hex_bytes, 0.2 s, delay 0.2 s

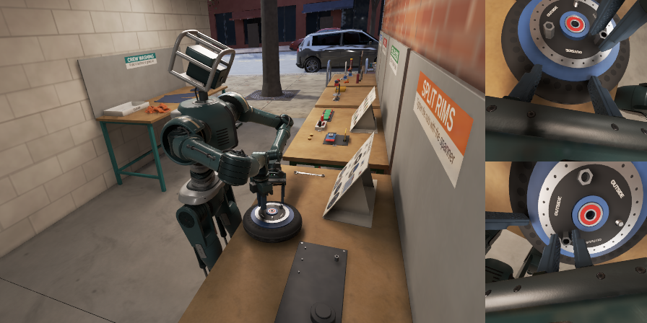R 32 657 992, 0 100 0, 42 0 -91, 19. L 83 677 1057, -11 69 -71, -99 0 15, 70. Base. Camera 749, -3 41 91, 100 8 0

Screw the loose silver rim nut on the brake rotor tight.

8037FC8047FB8069FEEC98008008008008008005D6800800800
